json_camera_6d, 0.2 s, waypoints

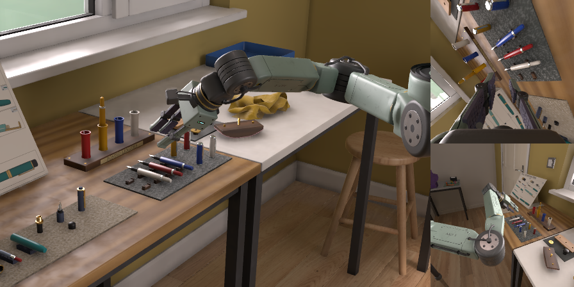R -112 -20 1567, -62 49 61, 19 85 -48, 28. Base. Camera 680, 4 -93 -37
{"arm": {"position": [-0.112, -0.020, 1.567], "rotation": [0.756, 0.184, 0.628, 0.194, 0.853, -0.484], "gripper": 0.028}, "base": [0.000, 0.000, 0.000]}

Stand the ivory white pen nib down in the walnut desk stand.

{"arm": {"position": [-0.092, 0.026, 1.555], "rotation": [0.680, 0.729, 0.079, -0.402, 0.461, -0.791], "gripper": 0.028}, "base": [0.001, 0.000, 0.000]}
